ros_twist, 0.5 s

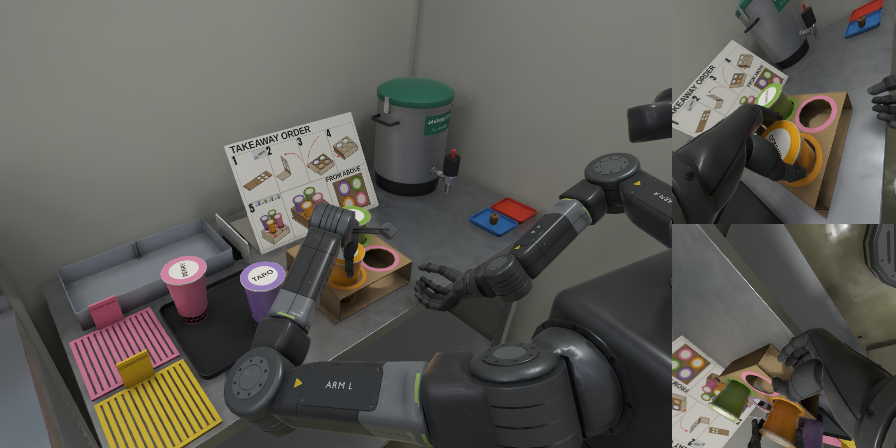R 488 -1 73, 92 39 -8, -3 -13 -99, 26, tips 15 27 124, 21 68 125, 4 67 126, -12 68 121, -27 70 109. L 561 155 124, 12 -11 -99, -84 53 -15, 82, tips 21 -4 126, 21 -108 123, 0 -94 130, -20 -90 124, -32 -103 103. Base. Camera -142 514 748, 75 -35 -56, -42 -91 0

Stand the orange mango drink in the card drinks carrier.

right_twist: {linear: {x: 0.000, y: 0.000, z: 0.000}, angular: {x: 0.00, y: 0.00, z: 0.00}}
right_gripper: {position: 0.026}
right_thumb: {thumb_x: 0.000, thumb_y: 0.000, thumb_z: 0.000}
right_index: {index_x: 0.000, index_y: 0.000, index_z: 0.000}
right_middle: {middle_x: 0.000, middle_y: 0.000, middle_z: 0.000}
right_ring: {ring_x: 0.000, ring_y: 0.000, ring_z: 0.000}
right_little: {little_x: 0.000, little_y: 0.000, little_z: 0.000}
left_twist: {linear: {x: 0.003, y: 0.001, z: 0.000}, angular: {x: 0.00, y: 0.00, z: 0.00}}
left_gripper: {position: 0.084}
left_thumb: {thumb_x: 0.012, thumb_y: 0.050, thumb_z: 0.001}
left_index: {index_x: 0.000, index_y: 0.005, index_z: 0.002}
left_middle: {middle_x: -0.003, middle_y: -0.026, middle_z: -0.002}
left_ring: {ring_x: -0.006, ring_y: -0.038, ring_z: 0.000}
left_little: {little_x: -0.006, little_y: 0.000, little_z: -0.001}
cmd_vel: {linear: {x: 0.000, y: 0.000}, angular: {z: 0.000}}
